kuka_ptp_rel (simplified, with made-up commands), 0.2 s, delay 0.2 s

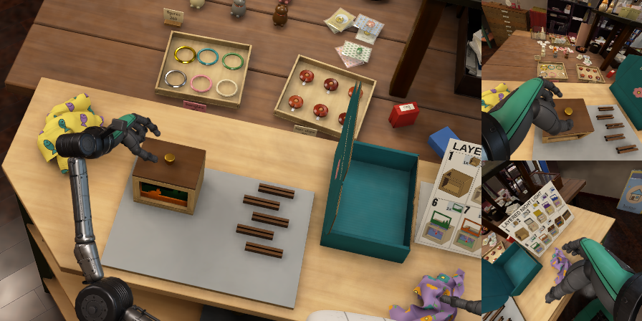R joints 10 115 66 131 -71 84 -43, 418 -142 299, 42 63 -65, 62 -73 -31, 96, tips 15 -12 123, 21 106 124, 4 106 125, -13 107 122, -28 104 102. L joints 9 84 53 66 106 -88 19, 479 599 223, 27 -67 -70, -91 -41 3, 37, tips 15 -12 124, 15 -83 126, 6 -45 70, -10 -40 62, -22 -40 56. Torso joints 107. Base. Camera -384 110 1694, 52 17 -84, 43 -90 9

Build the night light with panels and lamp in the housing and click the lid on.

R: PTP_REL {A1 -0.02, A2 0.09, A3 0.01, A4 -0.03, A5 0.01, A6 -0.03, A7 0.03}
L: PTP_REL {A1 0.45, A2 2.44, A3 0.05, A4 -4.21, A5 0.94, A6 -1.79, A7 -1.63}
L: GRIP(40.7)
L: SET_ring({ring_x 0.0, ring_y 0.0, ring_z 1.1})
